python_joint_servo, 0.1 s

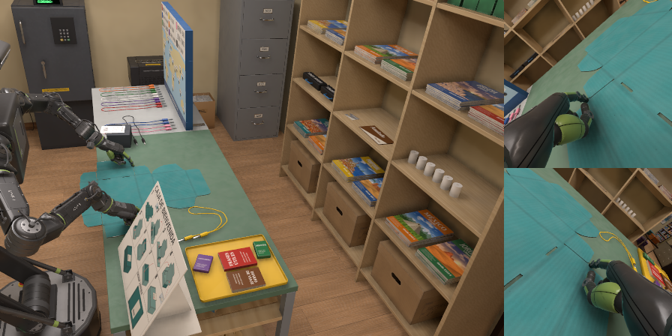R joints 42 65 -68 125 24 -59 65, 432 -236 846, 8 2 -100, 99 10 8, 0, tips 33 79 94, 30 119 117, 5 40 64, -10 37 59, -22 37 54. L joints 44 61 -71 127 21 -66 71, 429 209 850, 9 -3 -100, -99 5 -9, 0, tips 33 -78 95, 30 -112 120, 5 -40 64, -10 -37 59, -22 -37 55. Torso joints 429. Base. Camera 380 -1536 1899, 33 79 -52, 94 -34 7
right.servo_j([0.728, 1.141, -1.191, 2.176, 0.421, -1.027, 1.132])
right.gripper.move(0.000)
right.move_thumb(0.033, 0.079, 0.094)
right.move_index(0.030, 0.119, 0.117)
right.move_middle(0.005, 0.040, 0.064)
right.move_ring(-0.010, 0.037, 0.059)
right.move_little(-0.022, 0.037, 0.054)
left.servo_j([0.766, 1.058, -1.234, 2.208, 0.366, -1.152, 1.235])
left.gripper.move(0.000)
left.move_thumb(0.033, -0.078, 0.095)
left.move_index(0.030, -0.112, 0.120)
left.move_middle(0.005, -0.040, 0.064)
left.move_ring(-0.010, -0.037, 0.059)
left.move_little(-0.022, -0.037, 0.055)
torso.move(0.429)
base.move(0.000, 0.000, 0.000)

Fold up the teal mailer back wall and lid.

right.servo_j([0.715, 1.175, -1.204, 2.196, 0.472, -1.041, 1.110])
right.move_thumb(0.033, 0.079, 0.095)
right.move_index(0.025, 0.085, 0.126)
left.servo_j([0.766, 1.046, -1.255, 2.235, 0.434, -1.213, 1.208])
left.move_thumb(0.034, -0.078, 0.095)
left.move_index(0.027, -0.077, 0.126)
left.move_ring(-0.010, -0.038, 0.059)
